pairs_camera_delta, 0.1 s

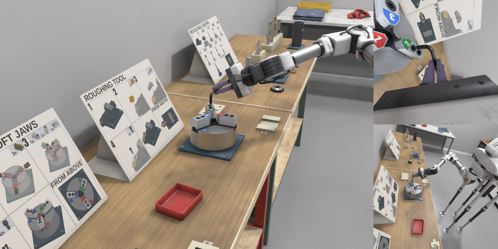R 110 -126 1434, -77 28 58, -44 -89 -14, 7. Base. Camera 688, -1 -90 -43

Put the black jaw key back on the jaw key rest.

position x=+1 y=-23 z=-11 rotation rx=+0.0 ry=+0.1 rz=+0.0 grip=-7 | base forward=+0 left=+0 turn_left=+0.0
